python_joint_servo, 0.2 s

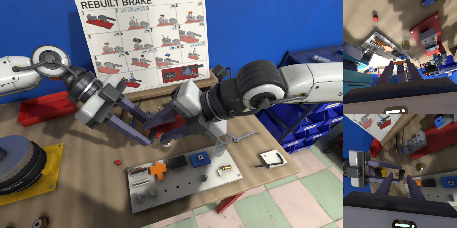R joints 99 41 -103 124 -95 36 -81, 396 39 140, 16 69 -71, -16 -69 -71, 50. L joints 86 52 -91 107 -55 60 -60, 402 63 125, -17 -69 -71, 97 -23 0, 45. Torso joints 334. Base. Head 0 48. Camera 149 0 482, 67 0 -74, 0 -100 0
right.servo_j([1.725, 0.714, -1.795, 2.165, -1.656, 0.625, -1.412])
right.gripper.move(0.050)
left.servo_j([1.509, 0.910, -1.592, 1.864, -0.962, 1.042, -1.051])
left.gripper.move(0.045)
torso.move(0.334)
base.move(0.000, 0.000, 0.000)
head.move(0.000, 0.836)

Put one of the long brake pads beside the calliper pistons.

right.servo_j([1.704, 0.678, -1.803, 2.144, -1.701, 0.614, -1.380])
left.gripper.move(0.035)
head.move(-0.001, 0.836)
